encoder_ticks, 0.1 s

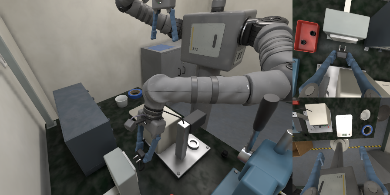R joints 121 34 -78 119 -97 126 -134, 327 -94 439, 0 0 -100, 3 -100 0, 124. L joints 79 27 -85 80 -141 90 23, 678 128 117, 31 -2 -95, -9 -100 0, 34. Camera 842 383 553, -52 -66 -54, -75 65 -7
3422,2430,1160,3403,944,3478,524,124,2944,2355,1075,2959,449,3076,2311,34

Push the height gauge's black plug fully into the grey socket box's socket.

3423,2430,1159,3402,944,3479,523,124,2918,2371,1078,2983,417,3035,2348,25
